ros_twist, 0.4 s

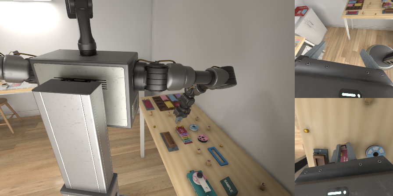R 456 -401 865, 18 19 -96, 57 -82 -6, 19. L 309 497 1218, 60 -52 -61, -80 -47 -39, 110. Base. Camera -548 -306 1561, 88 12 -46, 13 -99 1

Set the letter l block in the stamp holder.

right_twist: {linear: {x: -0.026, y: 0.023, z: 0.057}, angular: {x: 0.01, y: 0.32, z: -1.42}}
right_gripper: {position: 0.000}
left_twist: {linear: {x: 0.000, y: 0.000, z: 0.000}, angular: {x: 0.00, y: 0.00, z: 0.00}}
left_gripper: {position: 0.110}
cmd_vel: {linear: {x: 0.000, y: 0.000}, angular: {z: 0.000}}
